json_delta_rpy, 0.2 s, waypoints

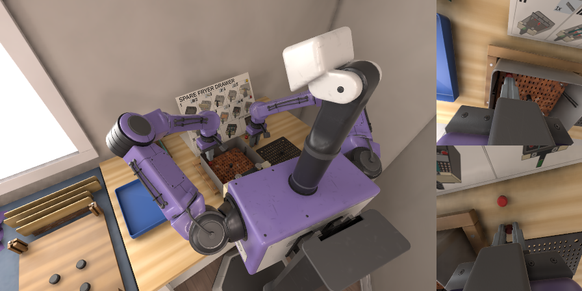R 500 -165 14, 0 0 -100, 18 -98 0, 17. L 446 99 79, 0 0 -100, 18 -98 0, 0. Base. Camera -137 299 796, 64 -26 -72, -39 -92 -1

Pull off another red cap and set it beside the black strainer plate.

{"right": {"position": {"x": 0.1, "y": 0.0, "z": -1.1}, "rotation": {"roll": 0.0, "pitch": 0.0, "yaw": -0.5}, "grip": 0.30}, "left": {"position": {"x": 0.0, "y": 0.1, "z": -1.0}, "grip": 0.30}}
